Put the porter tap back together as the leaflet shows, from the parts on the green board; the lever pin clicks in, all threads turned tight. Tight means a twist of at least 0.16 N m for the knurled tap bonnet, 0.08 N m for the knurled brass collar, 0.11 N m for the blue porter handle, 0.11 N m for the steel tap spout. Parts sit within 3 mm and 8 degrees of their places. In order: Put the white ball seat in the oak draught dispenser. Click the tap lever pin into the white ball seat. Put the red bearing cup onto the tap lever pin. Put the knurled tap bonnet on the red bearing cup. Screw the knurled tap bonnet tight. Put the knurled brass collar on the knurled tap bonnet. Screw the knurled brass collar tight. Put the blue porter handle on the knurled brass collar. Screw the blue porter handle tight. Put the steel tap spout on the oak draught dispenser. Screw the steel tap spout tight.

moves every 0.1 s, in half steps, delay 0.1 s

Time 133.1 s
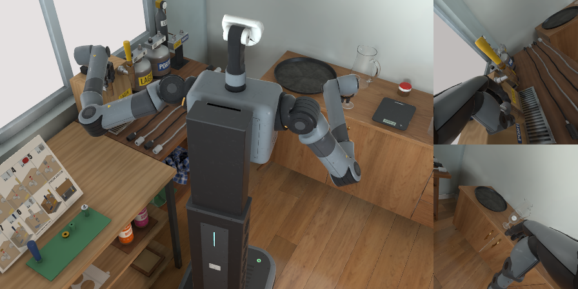C543 R628795624500600500533500594096t517487622i529606623m506607625r482607621e610784521 L378780654499600500466500406023t517474623i525435625m506434624r487458557e393745547

L499504504499600497500
L499502502498588499500
L502502501498570499500t500462483i498523491m500516493r500499499e495472566
L502502501498540499500
L501502498498516499500t495462483m500514493
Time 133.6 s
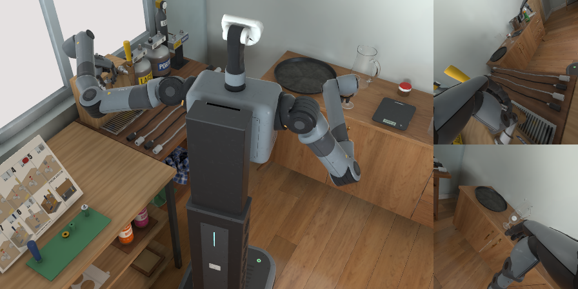C543 R627795625501600500533500594096t517487622i529606623m506607625r482607621e610784521 L378780655500600501410500456022t525474623i525434625m506437624r486457556e390741566

hold
hold
L503502497498518499500t492462483m500513494
L503502497498534499500
L503502497497540501500
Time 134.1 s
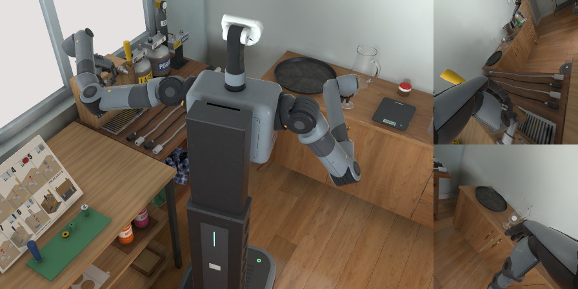C543 R627795625501600500533500594096t517487622i529606623m506607625r482607621e610784521 L378780655500600501406501465022t525474623i525433625m506437624r486457556e390740569

L504502495497538501500t490462483m500512494
L505502493498526499500
hold
L502500488497506501500t509464485i498529490m500510497
R500498496 Lt516472488i498525491m500509496
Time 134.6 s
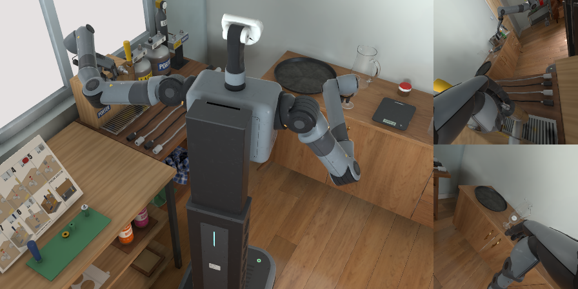C543 R628795625500600499533500594096t517487622i529606623m506607625r482607621e610784521 L379781657501600501401501485000t503457617i525438624m506445620r486457556e391738576

R497496497 L493498485i498523492m500511496
L489500483t516476489i498523491m500512495
R495496496 Lt517475488m500513494
Lt517474488i498525490m500514494
L489502483t515474488i498522491
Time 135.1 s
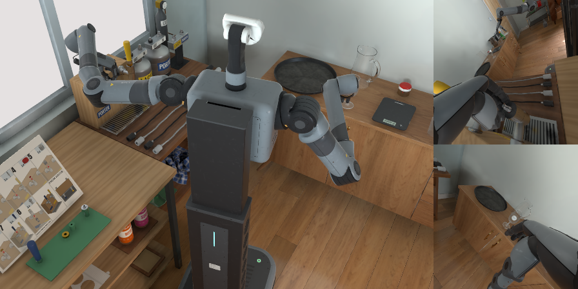C543 R628795625500600499533501594096t517487622i529606623m506607625r482607621e610784521 L380780657501600501401501486000t503456618i525440625m506446622r486457556e391738577

L488502491t512484495i499515494m500505497r500501503
L489504502t512506503i500497499m500489501r500503506e501488515
L490504509t508524505i501487500m500484502r500501506
L493502512t511530505i501486499m500482502r500502507
R501498498 L496502511t510528503i501486499m500486501r500500506
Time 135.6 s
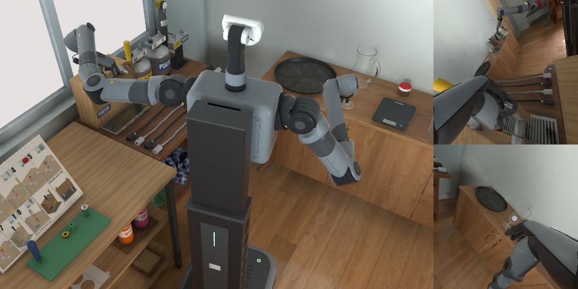C543 R627795625500600500533500594096t517487622i529606623m506607625r482607621e610784521 L378780658500600500401500486020t510469622i525431625m506434624r487459562e391736579

R504500495 L502498511t505511500i501494499
R506502496 L505498508t501501500
R503500497 L507496505t499497500i500501500
R501500496 L503492503
R501500498 L500484500
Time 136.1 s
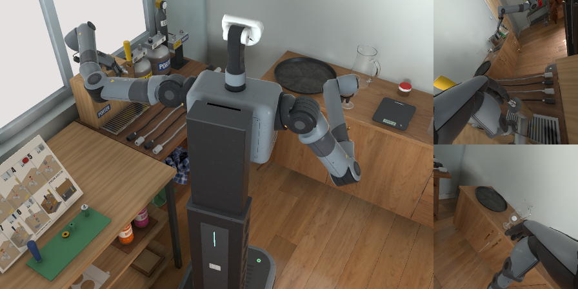C543 R628795625500600500533500594096t517487622i529606623m506607625r482607621e610784521 L379780660500600500401500486045t517484623i526423624m506423624r487459567e391736582

R500500500 L499472497
R499500502 L499460497
R499500502 L498450499
R499500502 L497448497
L499460497
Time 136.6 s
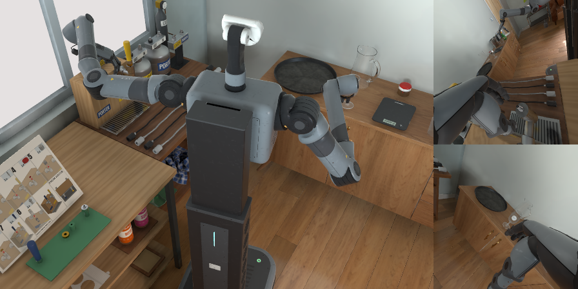C543 R628795624500600500533500594096t517487622i529606623m506607625r482607621e610784521 L378770661500600500401500486045t517484623i526423624m506423624r487459567e391733583

L500474500
L500486500
L500496500
Le499488497
hold
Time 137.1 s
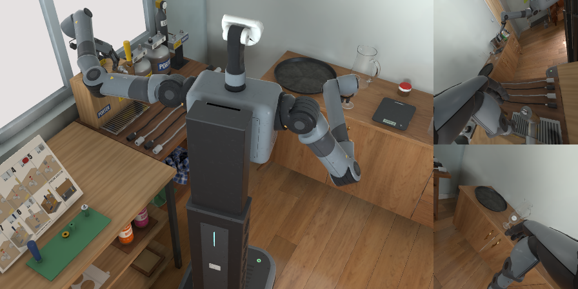C543 R628795625500600500533500594096t517487622i529606623m506607625r482607621e610784521 L378765660500600500401500486045t517484623i526423624m506423624r487459567e391730583

Le499484497
hold
hold
hold
hold
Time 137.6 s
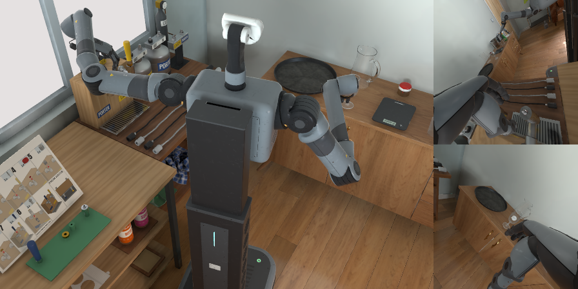C543 R628795625501600500533500594096t517487622i529606623m506607625r482607621e610783521 L378765660500600500401500486045t517484623i526423624m506423624r487459567e391728582

hold
Lt500503501i500496501m500504498
Lt500512501i501487502m500520488
Lt500521500i502481501m500527473
Lt500524498i502480499m500526460
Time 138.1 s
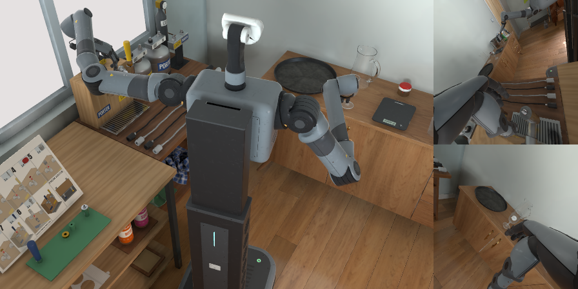C543 R628795625500600500533500594096t517487622i529606623m506607625r482607621e610783521 L378765660500600500401500486050t517491625i527413626m506437616r487459567e391728582

Lt500517497i501485497m500513466
Lm500505480
Lm500501492
hold
hold
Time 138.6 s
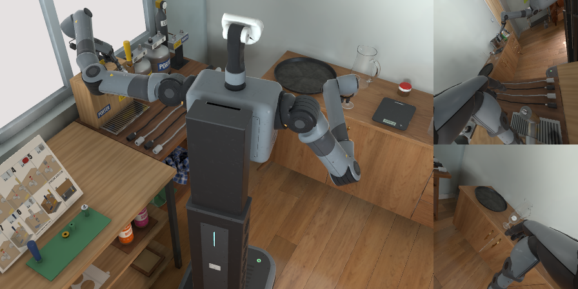C543 R628795625501600500533500594096t517487622i529606623m506607625r482607621e610783521 L378765660500600500401500486070t516512622i529395624m506456575r487459567e391728582

hold
hold
hold
hold
hold
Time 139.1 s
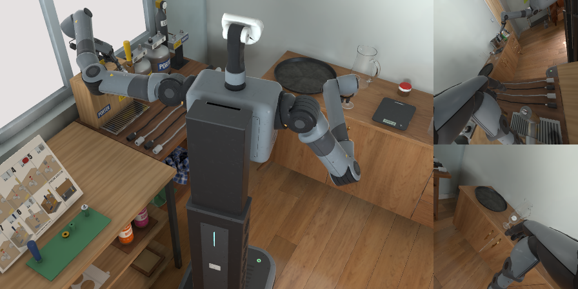C543 R628795625501600500533500594096t517487622i529606623m506607625r482607621e610783521 L378765660500600500401500486070t516512622i529395624m506456575r487459567e391728582

hold
hold
hold
hold
hold
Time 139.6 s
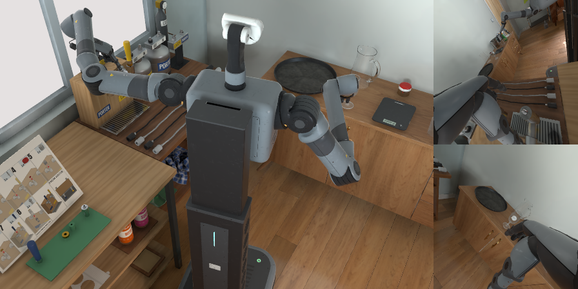C543 R628795625501600500533500594096t517487622i529606623m506607625r482607621e610783521 L378765660500600500401500486070t516512622i529395624m506456575r487459567e391728582

hold
hold
hold
hold
hold
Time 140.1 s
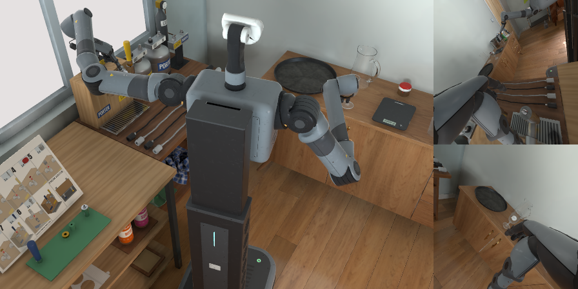C543 R628795625501600500533500594096t517487622i529606623m506607625r482607621e610783521 L378765660500600500401500486070t516512622i529395624m506456575r487459567e391728582

hold
hold
hold
L494486498500492500500t500488502i499510502
L486470493500480500500t500484500i498515501
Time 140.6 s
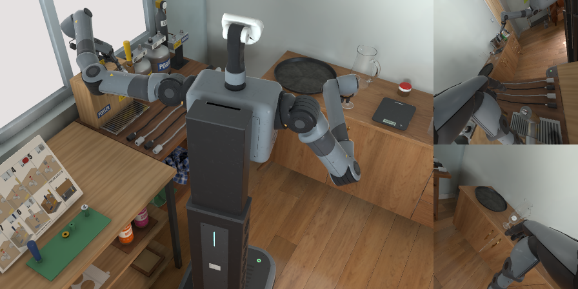C543 R628795625501600500533500594096t517487622i529606623m506607625r482607621e610783521 L378765660500600500401500485070t516512622i529395624m506456575r487459567e391728582

L475446480500464500500t501484496i499515498
L467426462500450500500t501487489i499511492
L464422436500440500500t500487486i499511486
L465428410500438500500t500489489i499511487e490526405
L468446390498442499500t500497498i500506496
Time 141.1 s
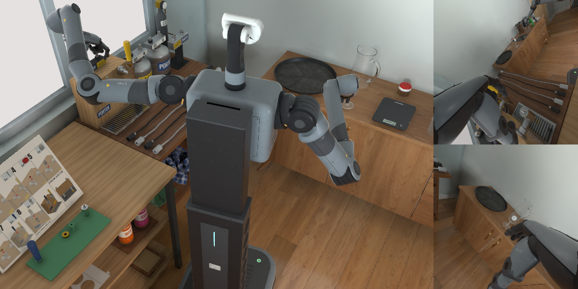C543 R628795625500600500533500594096t517487622i529606623m506607625r482607621e610783521 L370748650500600501416500445031t517486611i527420614m506456575r487459567e389730570

L474466380498448499500t500497499i500502500m500500499r500500499
L479490377498452499500t500497499i500500499m500499500
L480508375498456499500t500498498i500501497m500500501e532546395
L479524377498462499500t500498499i500501498m500500501e542542398
L481538378498464499500t500500499i500502499
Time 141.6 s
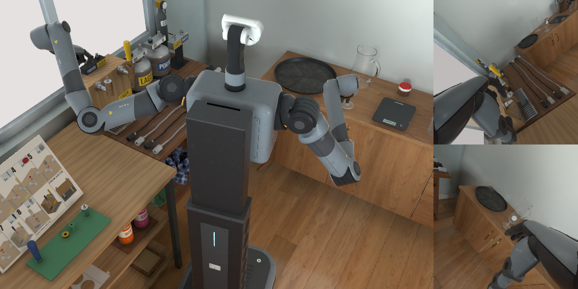C543 R628795625500600500533500594096t517487622i529606623m506607625r482607621e610784521 L363743617500600501451501413024t517481608i527425609m506456575r487459566e393742541

L481548382498466499500t500495499i499507498m500500498r500500499
L479554388498466499500t500499500i500502500m500500499r500500501
L478560392498468499500t500497500i500503500m500500499r500501500
L480564392499470497500t500502500i500498501m500500501r500500501
L481566395499472497500t500502500
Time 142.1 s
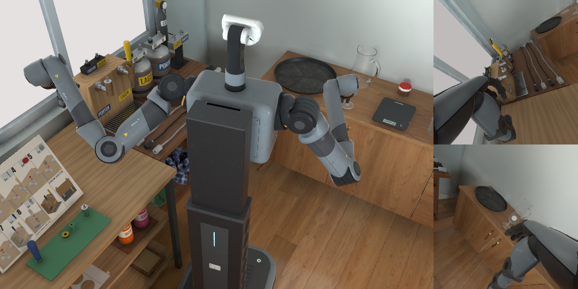C543 R628795625501600500533500594096t517487622i529606623m506607625r482607621e610784521 L357757585500600500481500402019t517478607i526429608m506456574r487460566e409754519

L481568395498474499500
L483570396499474502500
L483568396499474502500
L485568396498474499500
L487568395498474499500
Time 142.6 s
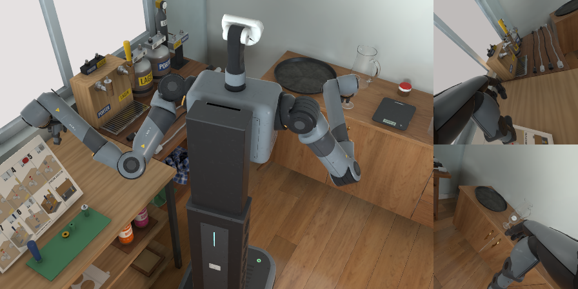C543 R628795625500600500533500594096t517487622i529606623m506607625r482607621e610784521 L352776556500600501507501400022t517480607i526427609m506456575r487459567e427763509

L489570396500476500500
L489572398500476500500e536532507
L493576402498472499500e531536514
L498582406498472499500e534524506
L501588409497470501500
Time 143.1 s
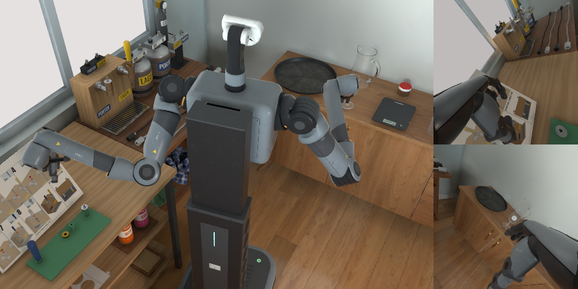C543 R628795625500600500533500594096t517487622i529606623m506607625r482607621e610784521 L350796527501600501532500405022t517480607i526427609m506456575r487459567e439769508

L504592414499468502500
L508596420499468502500e525534524
L510600427497466501500e512552549
L511598442498468499500e505552557
L512588455498472499500e504534540
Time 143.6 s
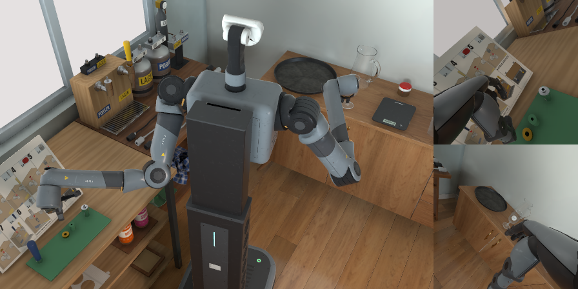C543 R628795624500600500533500594096t517487622i529606623m506607625r482607621e610784521 L352823505500600501559501419022t517480607i526427609m506456575r487459567e445778513

L509564469497478501500e508516520
L505536481497486501500e507508509
L503516491
hold
hold
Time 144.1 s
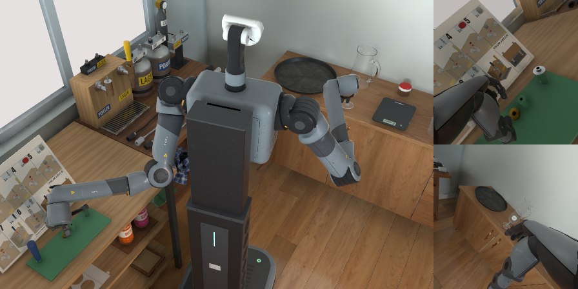C543 R628795624500600500533500594096t517487622i529606623m506607625r482607621e610784521 L354835498500600500570500428022t517480607i526427609m506456575r487459567e446782519

hold
hold
hold
hold
L497510501
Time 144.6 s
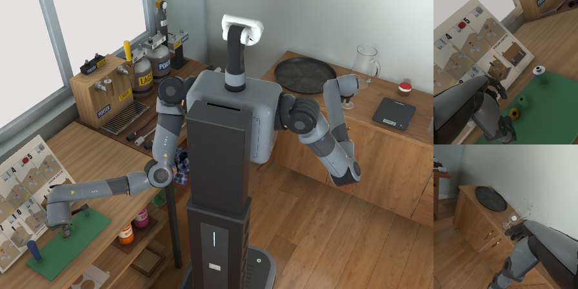C543 R628795625500600500533500594096t517487622i529606623m506607625r482607621e610784521 L354835498500600500570500428022t517480607i526427609m506456575r487459567e446782519

L498522499
L498536499
L498544499
L499538502
L500524500
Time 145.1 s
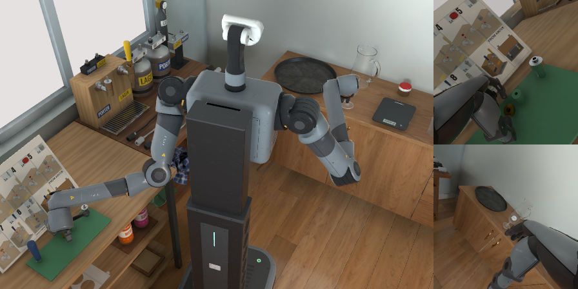C543 R628795625500600500533500594096t517487622i529606623m506607625r482607621e610784521 L353843498500600500570500428022t517480607i526427609m506456575r487459567e445782520

L500512500
hold
hold
hold
hold
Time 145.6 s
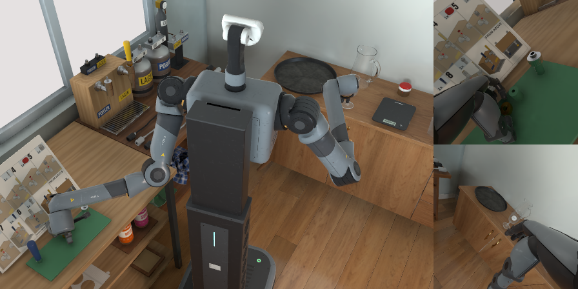C543 R628795625500600500533500594096t517487622i529606623m506607625r482607621e610784521 L353846498500600500570500428022t517480607i526427609m506456575r487459567e444783520

hold
hold
Lt500495500i500505500
hold
Li500505500
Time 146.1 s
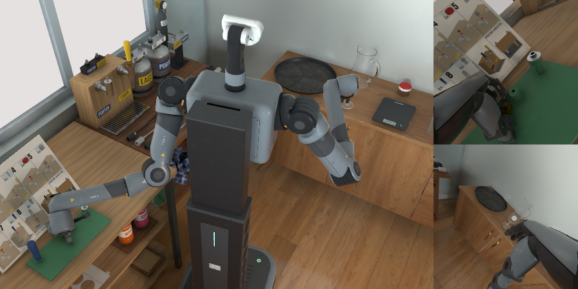C543 R628795625500600500533500594096t517487622i529606623m506607625r482607621e610784521 L353846498500600500570500428018t517478607i526430609m506456575r487459567e444783520

Li500505500
Lt500499500i500505500
Lt500498500i500505500
Lt500497500i500502500
Lt500499500i500501499m500500499r500500499
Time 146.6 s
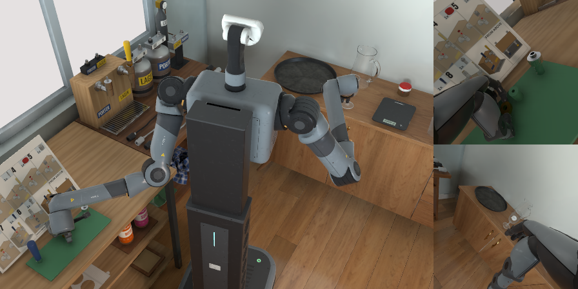C543 R628795625500600500533500594096t517487622i529606623m506607625r482607621e610784521 L353846498500600500570500428012t517475608i525436609m506456575r487459567e444783520

Lt500498499i500503498m500500497r500500497
hold
L500496500t501497499i500504499m500500497r500500497
L500490500m500500497r500500497
L500484500i500504499m500500497r500500497
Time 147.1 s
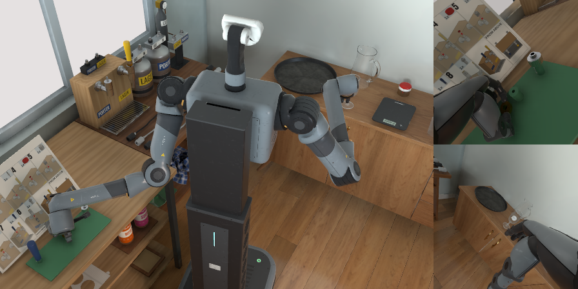C543 R628795625501600500533500594096t517487622i529606623m506607625r482607621e610784521 L353845498500600500570500428011t517473607i525437609m506456571r487459563e444783520

L500482500m500500497r500500497
L500480500
L500476500t500498499i500505498m500500497r500499498
L500480500
hold
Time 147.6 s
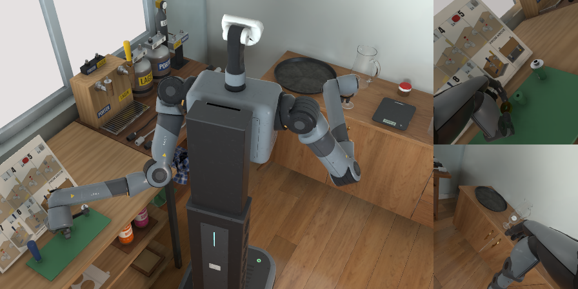C543 R628795625501600500533500594096t517487622i529606623m506607625r482607621e610784521 L353840498500600500570500428010t517473608i525437609m506456567r487459559e445782519

hold
hold
hold
L494486500502500501500
L484468503504502501500
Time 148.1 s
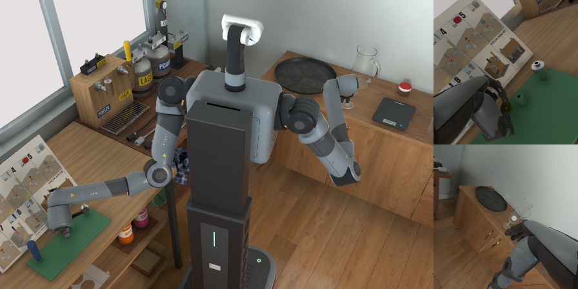C543 R628795625501600500533500594096t517487622i529606623m506607625r482607621e610784521 L353839498500600500570500428010t517473608i525437609m506456566r487458559e446782519

L469440508506504502500
L458416515508506503500e465482491
L452398525508510503500e458478493
L449392539508512501500
L452392550509510499500
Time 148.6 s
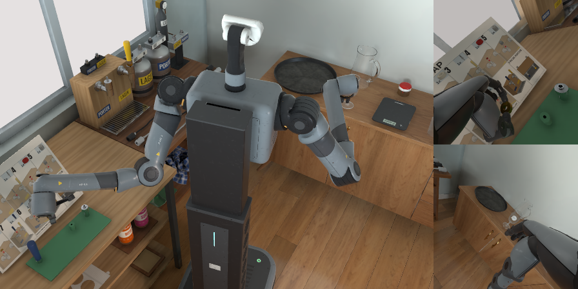C543 R628795625500600500533500594096t517487622i529606623m506607625r482607621e610784521 L343818503498600506565506424010t517473608i525437609m506456566r487458559e438778517

L456396563508510496500
L460400573506512496500
L466406581507512494500
L471410590505510491500
L476416595503508491500
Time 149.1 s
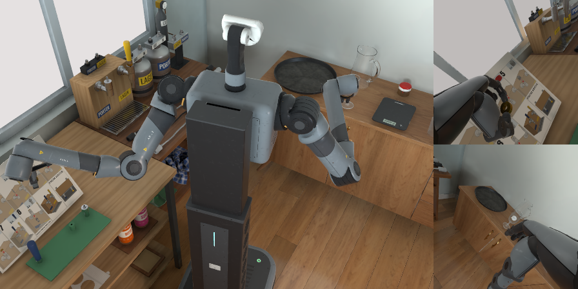C543 R628795625500600500533500594096t517487622i529606623m506607625r482607621e610784521 L332790523503599512557508418010t517473608i525437609m506456566r487458559e425770516

L480424601502506490500e453482530
L486430608502506490500
L490434614500504489500
L496440616496502488500
L503446618493498489500
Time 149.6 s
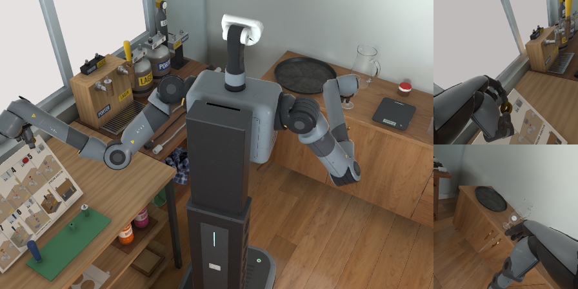C543 R628795625501600500533500594096t517487622i529606623m506607625r482607621e610784521 L329770552514598512553503415010t517473608i525437609m506456566r487458559e413764524

L509450620493496491500
L517456623492494493500e472476519
L522462625492490493500e474476518
L527468623491488495500
L534474623490486498500
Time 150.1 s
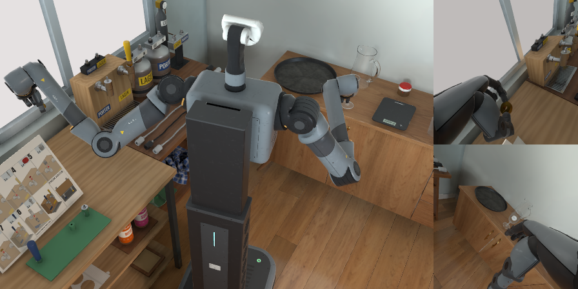C543 R628795625500600500533500594096t517487622i529606623m506607625r482607621e610784521 L333758586522597505558491419010t517473608i525437609m506456566r487458559e403758531

L540484623489482500500
L549490622491480501500
L557498619494480504500
L562506614495480507500
L569514608497480508500
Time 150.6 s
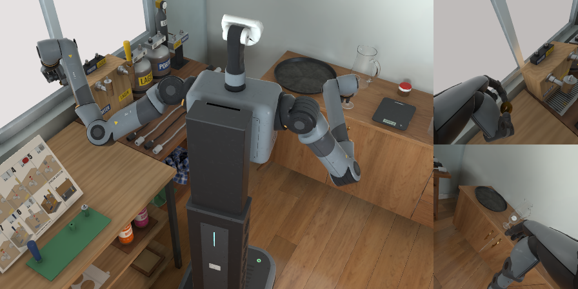C543 R628795625501600500533500594096t517487622i529606623m506607625r482607621e610784521 L346755619520598499571485432010t517473608i525437609m506456566r487458559e398757543

R500500500 L575522602497478508500
L582530596498476510500e495500532
L585536589500474513500
L584542573500472513500
L578542561501470515500
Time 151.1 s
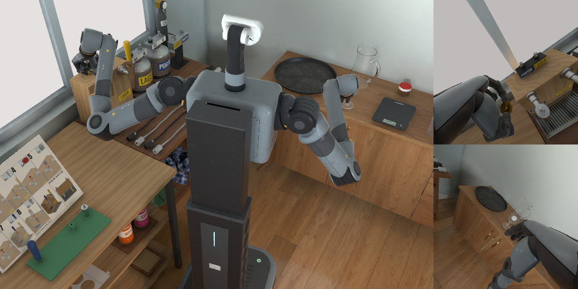C543 R628795625501600500533500594096t517487622i529606623m506607625r482607621e610784521 L367763646510599500586491450010t517473608i525437609m506456566r487458559e396758553

L556534540499472515500
L533524521498476512500
L514512507500486506500
hold
L498500499
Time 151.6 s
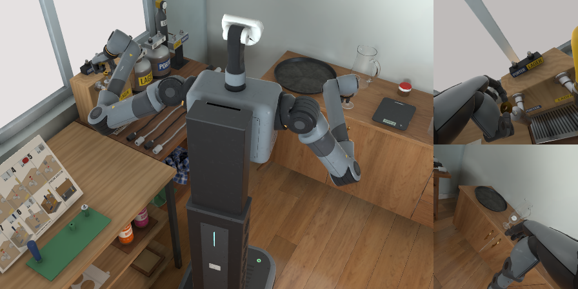C543 R628795625501600500533500594096t517487622i529606623m506607625r482607621e610784521 L378770654500600500595500469010t517473608i525437609m506456566r487458559e395757561

hold
L500500500
hold
hold
L500504500496500499500
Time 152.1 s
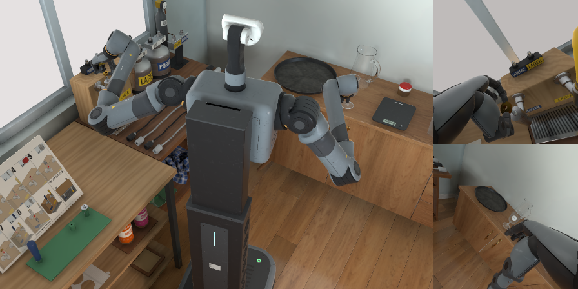C543 R628795625500600500533500594096t517487622i529606623m506607625r482607621e610784521 L377770654500600500595500468010t517473608i525437609m506456566r487458559e395757561

L498510499494500498500e497492503
L498514499496500499500e497494497
L500516500
L500514500
L501514498
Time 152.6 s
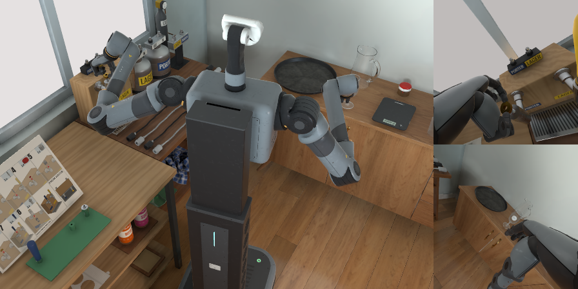C543 R627795625500600500533500594096t517487622i529606623m506607625r482607621e610784521 L377774654501600498595498468010t517473608i525437609m506456566r487458559e395756561

L500516500
L502516501
L500514500
L500510500
hold
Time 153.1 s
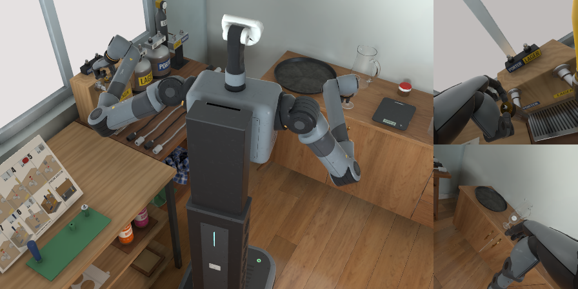C543 R628795625500600500533500594096t517487622i529606623m506607625r482607621e610784521 L377778654501600498595498468010t517473608i525437609m506456566r487458559e396758560

hold
L500502500498500499500
hold
hold
hold
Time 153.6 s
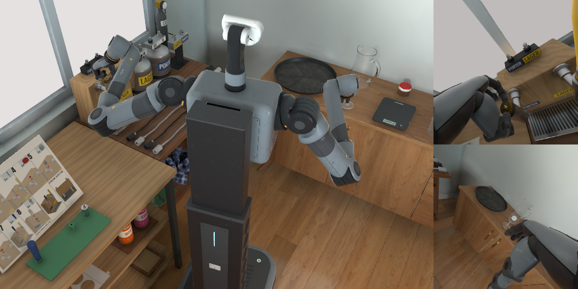C543 R628795625500600500533500594096t517487622i529606623m506607625r482607621e610784521 L377778654501600497595498468010t517473608i525437609m506456566r487458559e396758560

hold
L500502500501526498500t502495498i500506498m500499499r500499499
L499502502501554498500i499507497m500499498r500499498
L497502501500574500500e502494448
L497502501500588500500t501494498
